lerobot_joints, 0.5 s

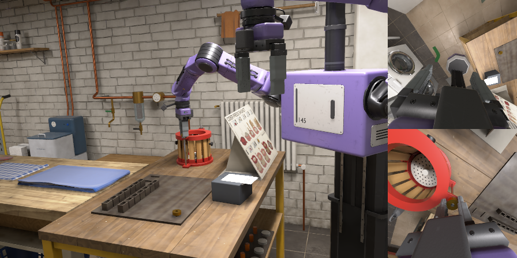R joints 124 17 -74 96 78 -76 112, 265 -664 168, 0 0 -100, 20 98 0, 27. L joints 149 22 39 70 4 -117 65, 536 210 436, 0 0 -100, 0 -100 0, 94. Torso joints 830. Base. Camera 1006 772 494, -48 -86 -19, -87 49 -6
{"right_j1.pos": 123.7, "right_j2.pos": 16.7, "right_j3.pos": -74.2, "right_j4.pos": 96.4, "right_j5.pos": 78.5, "right_j6.pos": -75.5, "right_j7.pos": 112.0, "right_grip.pos": 29, "left_j1.pos": 149.3, "left_j2.pos": 22.1, "left_j3.pos": 39.5, "left_j4.pos": 70.4, "left_j5.pos": 4.0, "left_j6.pos": -117.0, "left_j7.pos": 64.7, "left_grip.pos": 100, "t1.pos": 829.8, "forward.pos": 0.0, "left.pos": 0.0, "turn_left.pos": 0.0}

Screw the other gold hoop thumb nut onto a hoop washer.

{"right_j1.pos": 124.4, "right_j2.pos": 16.5, "right_j3.pos": -74.6, "right_j4.pos": 96.6, "right_j5.pos": 78.5, "right_j6.pos": -75.7, "right_j7.pos": 111.9, "right_grip.pos": 48, "left_j1.pos": 149.3, "left_j2.pos": 22.1, "left_j3.pos": 39.5, "left_j4.pos": 70.4, "left_j5.pos": 4.0, "left_j6.pos": -117.0, "left_j7.pos": 64.7, "left_grip.pos": 100, "t1.pos": 829.8, "forward.pos": -0.1, "left.pos": 0.1, "turn_left.pos": 0.0}
